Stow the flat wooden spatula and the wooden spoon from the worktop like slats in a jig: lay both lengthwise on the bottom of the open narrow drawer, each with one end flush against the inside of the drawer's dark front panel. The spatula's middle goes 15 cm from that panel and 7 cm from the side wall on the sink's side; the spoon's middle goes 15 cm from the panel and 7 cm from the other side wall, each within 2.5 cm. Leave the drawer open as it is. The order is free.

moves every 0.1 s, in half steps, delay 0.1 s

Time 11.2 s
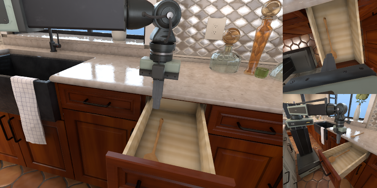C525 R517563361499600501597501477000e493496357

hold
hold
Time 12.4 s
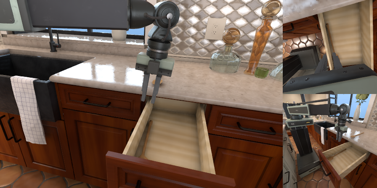C525 R510562372489599502597511480022e493496365

hold
R500506500e501506498
R500516500e500518500
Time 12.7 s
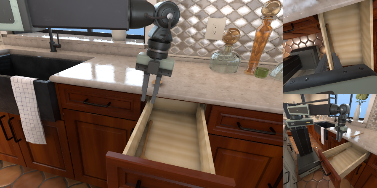C525 R510562372489599502597511480022e493496365

R500530500e500530500
R500542500e500538500
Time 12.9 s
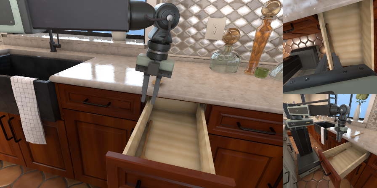C525 R510565372489599503597511480022e493499365

R500552500e498544499
R500556500e496544501
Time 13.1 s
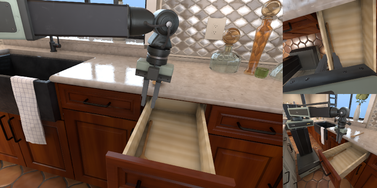C525 R510568372489599503597511480022e493502365

R500556500e497544501
R500556500e498544499
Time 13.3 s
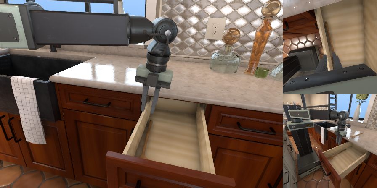C525 R510575372490599502597511480022e492509365

R500556500e500544500
R500556500e500544500
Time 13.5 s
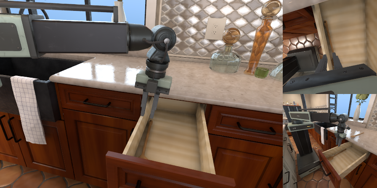C525 R510579372490599502597511480022e492512365

R500556500e500544500
R500556500e500544500
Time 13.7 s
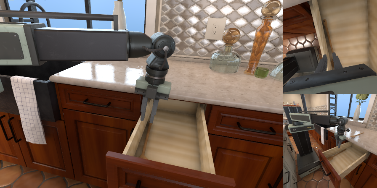C525 R510585372490599502597511480022e492519365

R500556500e500544500
R500554500e500544500
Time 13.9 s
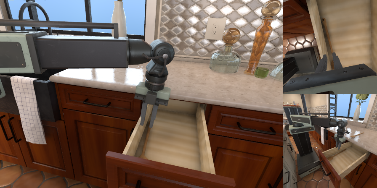C525 R510590372490599502597511480022e492524365

R500556500e500544500
R498556499e500544500
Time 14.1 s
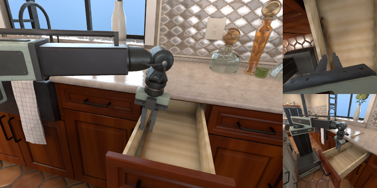C525 R510593372490599502597511480022e492527365

R500550500e500544500
R500542500e504542499
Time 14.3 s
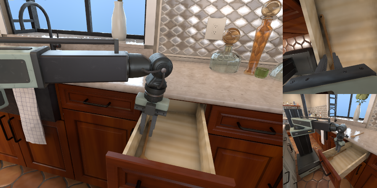C525 R510599372490599502597511480022e492532365

R500528500e503528499
hold
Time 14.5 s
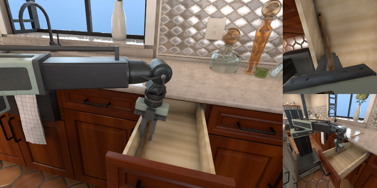C525 R510603372489599503597511480022e493537365

hold
hold
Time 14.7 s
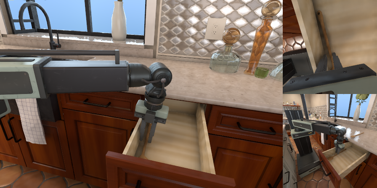C525 R510605372489599503597511480022e493538365

R500500500
hold
R500502500
R500510500e500512500
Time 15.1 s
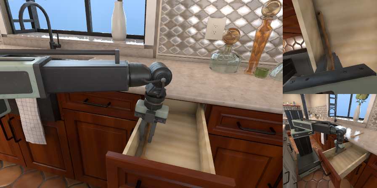C525 R510605372489599503597511480022e493538365

R500522500e500524500
R500530500e500530500
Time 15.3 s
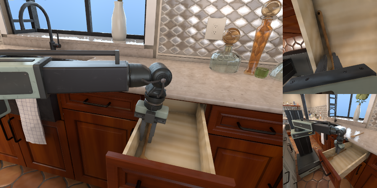C525 R510605372489599503597511480022e493539365

R500526500e500526500
hold
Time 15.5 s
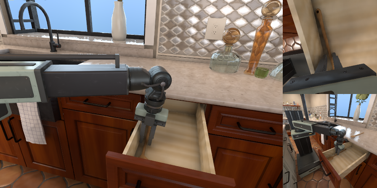C525 R510609372489599503597511480022e493542365

hold
hold
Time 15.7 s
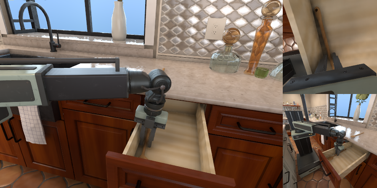C525 R510610372489599503597511480022e493544365

hold
R500500500500500500478
hold
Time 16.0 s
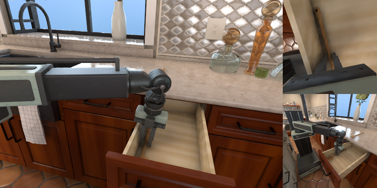C525 R510610372489599503597511480022e493543365

hold
hold
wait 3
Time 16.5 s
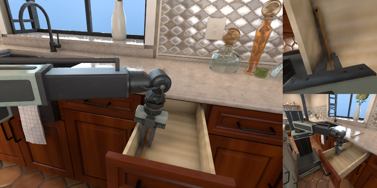C525 R510610372489599503597511480011e493543365

hold
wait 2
R513496475502502511500
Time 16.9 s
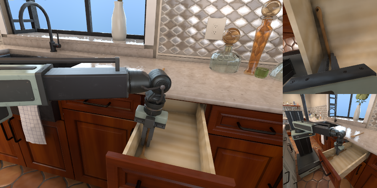C525 R510610372489599503597511480010e493543365

R528492450505504521500
R536488440506506525500
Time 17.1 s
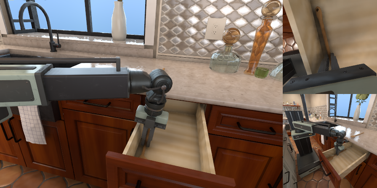C525 R511610370486599503597514480010e496543363

R532486443505504523500
R521490465504502514500
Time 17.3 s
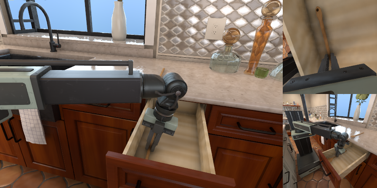C525 R515609364477597506595524478010e505543356

hold
R500500500
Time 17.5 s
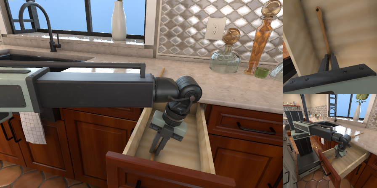C525 R518608359471595508593530478010e512543351

hold
hold
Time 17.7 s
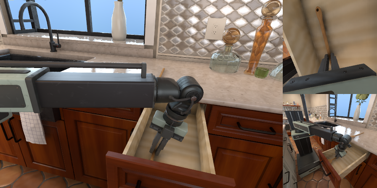C525 R518607359471595508593530478010e512543351

R500504500
R500510500e499510502
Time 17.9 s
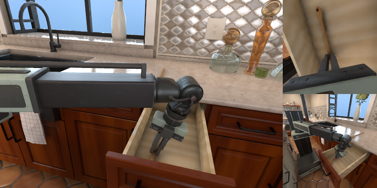C525 R518608359471595508593530478010e512544351

R500510500e499512502
hold
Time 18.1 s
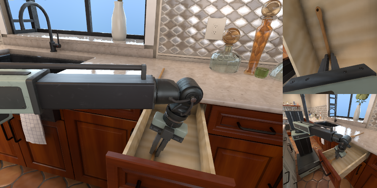C525 R518609359471595507593530478010e512545351

hold
hold
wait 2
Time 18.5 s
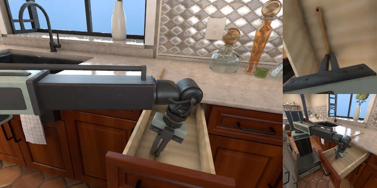C525 R518609359471595507593530478010e512545352

R499500497
R499500496
R499500496
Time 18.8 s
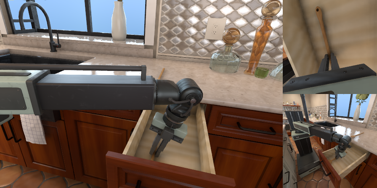C525 R518609359471595507593530478010e512545351

R499500496
R498500495
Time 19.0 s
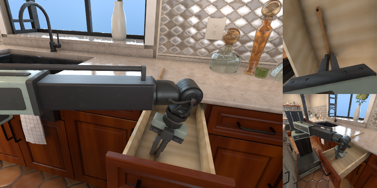C525 R518609359471595508593530478010e512545351

R498500495
hold
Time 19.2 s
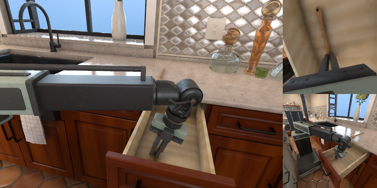C525 R517609358471595508593530478010e512545350

R499500496
R499500496
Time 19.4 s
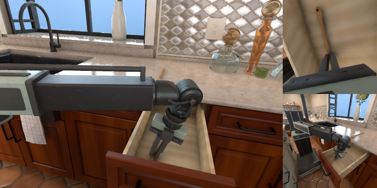C525 R517609358471595508593530478010e512545350

R500500500
hold
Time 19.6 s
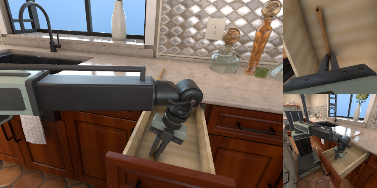C525 R517609357471595508593530478010e512545350

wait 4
R500500500500500500512
hold
hold
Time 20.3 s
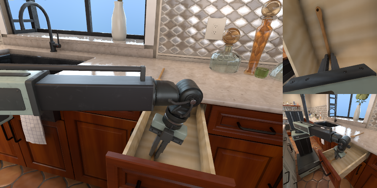C525 R517609357471595508593530478010e512545350

hold
hold
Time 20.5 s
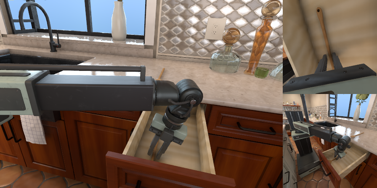C525 R517609357471595508593530478022e512545350

hold
R500498500
R500492500e499492502
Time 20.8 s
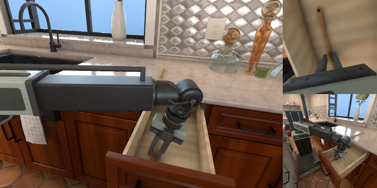C525 R517609357471595508593530478022e512545350

R500480500e499482502
R500468500e500470500
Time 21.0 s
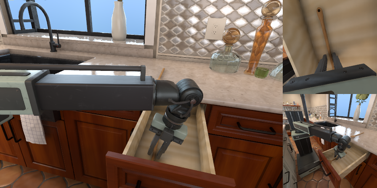C525 R517608357471595507593530478022e512545350

R500458500e502462501
R500450500e504456499
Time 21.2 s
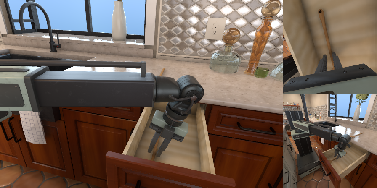C525 R517605357471595507593530478022e512541350

R500442500e509456499
R500444500e507456498
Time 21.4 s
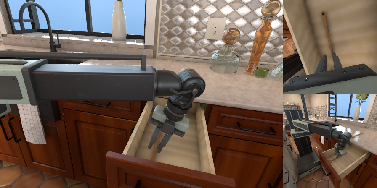C525 R517600357471595508593530478022e512536350

R498444499e504456499
R498444499e502456501
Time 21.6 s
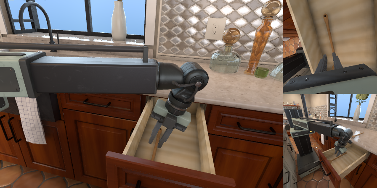C525 R517594358470595508592531478022e513529350

R500446500e502456501
R500444500e502456501
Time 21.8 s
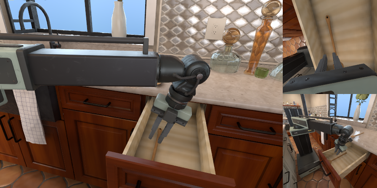C525 R517589357469595508592532478022e513524350

R500446500e502456501
R500446500e502456501
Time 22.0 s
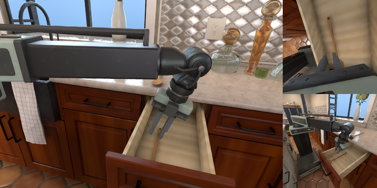C525 R517585357469595508592532478022e513521350

R500446500e502456501
R500444500e502456501
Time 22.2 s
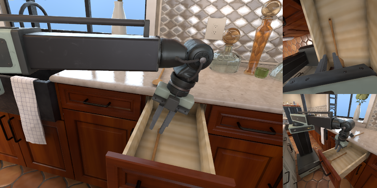C525 R517579357470595508592531478022e513514350

R500446500e502456501
R500446500e502456501
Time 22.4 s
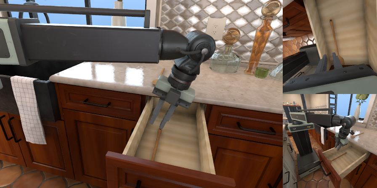C525 R517575357469595508592532478022e513511350

R500444500e502456501
R500446500e502456501
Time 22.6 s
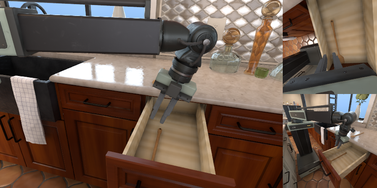C525 R517570357470595508592531478022e513506350

R498452499e496456501
R498462499e493460502
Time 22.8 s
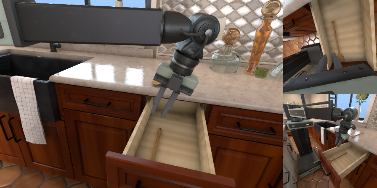C525 R517564357470595508592531478022e512499350

R500476500e497476503
hold
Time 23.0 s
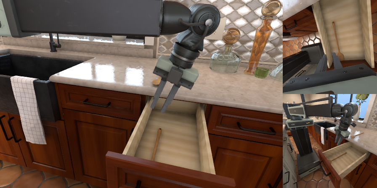C525 R517560357471595507593530478022e511496350

hold
hold
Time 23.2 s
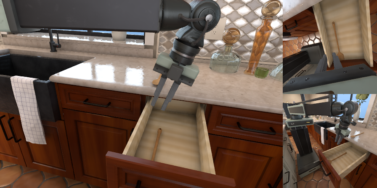C525 R517559357471595507593530478022e512495350

hold
R503502522499500497503
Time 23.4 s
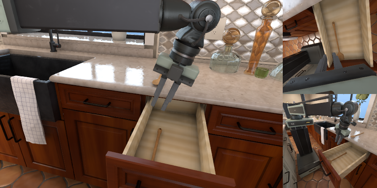C525 R517560357471595507593530478022e512496350

R505502546499500496509
R508504575498500495500
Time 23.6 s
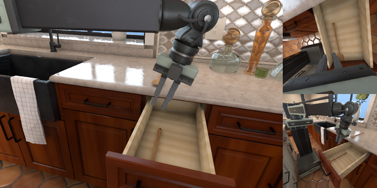C525 R518560362473596507593528478024e511496355

R510504592498500493514
R511506603499500491500
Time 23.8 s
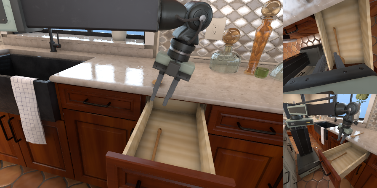C525 R518560370474596506594527478038e511496359

R511506603499500491506
R511504601499500491500
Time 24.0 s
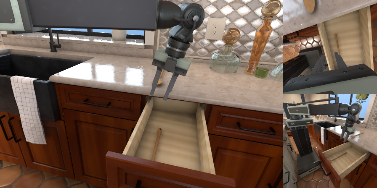C525 R519561381477597505595523478044e510496369

R512504606499500491506
R513504604500500489500
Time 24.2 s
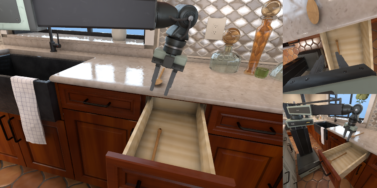C525 R521561395481598504595519477050e509496385

R511504603499498491507
R511504601499498491500
